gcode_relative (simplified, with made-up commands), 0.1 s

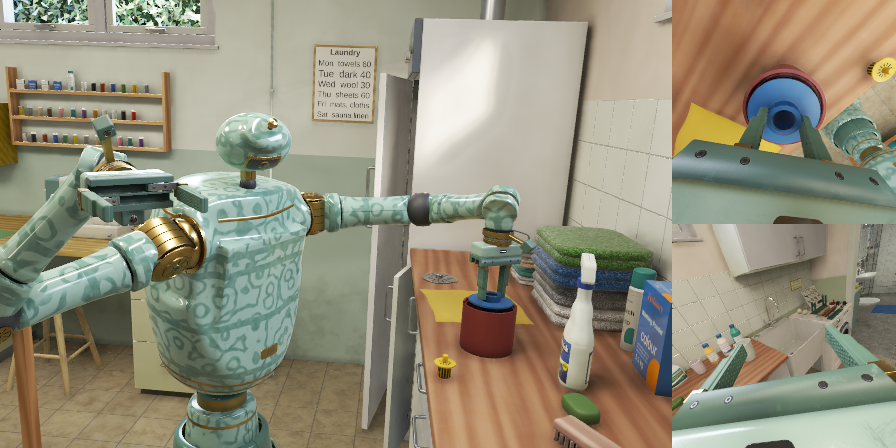R 376 -489 423, 95 -29 -7, -30 -96 1, 110. L 573 302 137, 0 -1 -100, -57 -82 1, 44. Base. Camera 928 -932 558, -53 82 -22, 84 55 4

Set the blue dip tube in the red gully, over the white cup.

T2 G91 G1 X0.5 Y0.6 Z-8.8 A0.0 B0.0 C0.0 S37.9
